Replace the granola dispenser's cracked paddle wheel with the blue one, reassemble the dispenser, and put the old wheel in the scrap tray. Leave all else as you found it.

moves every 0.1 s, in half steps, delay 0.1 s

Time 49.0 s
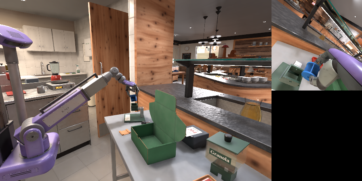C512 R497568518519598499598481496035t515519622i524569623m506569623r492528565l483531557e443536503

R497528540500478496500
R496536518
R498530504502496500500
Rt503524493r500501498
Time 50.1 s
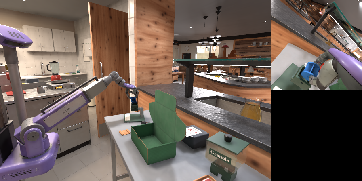C512 R497574524520598501598480506035t516520622i524569623m506569623r493529564l483531557e442542504

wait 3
R502508496500498498500
R502514496
R498512496500498498500
R494504496500500500500
R500500498498500512500
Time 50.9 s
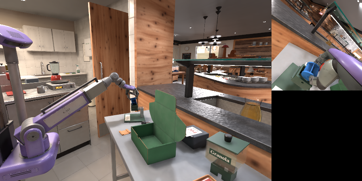C512 R497577524521598501597479507035t516520622i524569623m506569623r493529564l483531557e442545504

R510502500498500522500
R516504500499500528500
R516508498499500528500
R510514498498500520500
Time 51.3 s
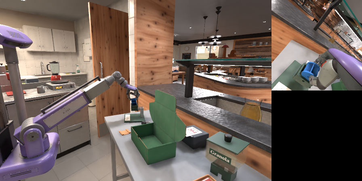C512 R499578524507600500600493507035t516520622i524569623m506569623r493529564l483531557e451540505

R506522498
R500526498
R500528498
R500524498
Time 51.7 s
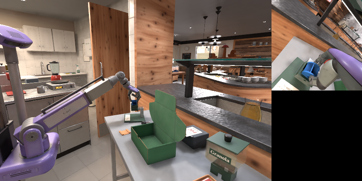C512 R499583524500600499600500507035t516520622i524569623m506569623r493529564l483531557e453544506

R500518498
R500512498
hold
R498502496
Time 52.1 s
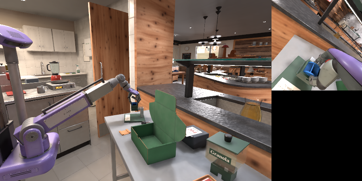C512 R500586524501600499600499507035t516520622i524569623m506569623r493529564l483531557e453546506

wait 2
R500502498
Rt501523493i498486497m500487495
Rt500512498i499493499m500493498r500500499
R500498498t500501500i500501500m499500500r500499500l501500500
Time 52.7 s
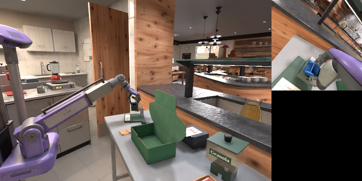C512 R500587524501600499600499507035t516519622i524569623m507569623r493529564l483531557e453546505

Rt500499500m500501500r499500500l499500500
Ri500501500m500501500r500501500l499500500
Ri500501500m500501500r500501500l500500501
Rt500500499i500501500m500501500l501500500
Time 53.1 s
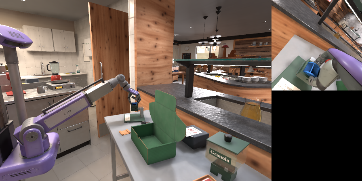C512 R500587524501600499600499507039t516517622i524571623m506571623r492529564l482531557e453546505

Rt500496500i500505500m500506500l501500501
Rt500493500i500508500m500510500r500499505l500500505
Rt499496500m500508500r499500506l500500509
R498496498t499500500m500504500l500499508
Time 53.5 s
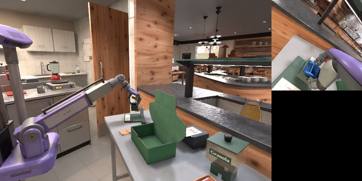C512 R500587524501600499600499507052t516512622i524578623m506580623r492529569l482531561e453546505

R498482498t499503500r499500503l500501507
R500464496502500500500i500501500r500501503l500502504
R500444484506506498500t500501500r500501503l500502504
R499432468510514496500r500501503
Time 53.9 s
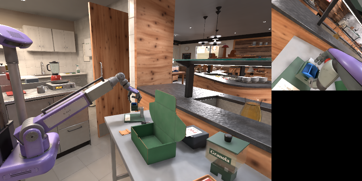C512 R500580523501600501600499506050t515515622i524580623m506580623r492530574l482532567e453541505

R501444454514522496500r499501503
R505468444518528494500r499501503l500500502
R511498440520530494500
R513518440522532494500r500500501
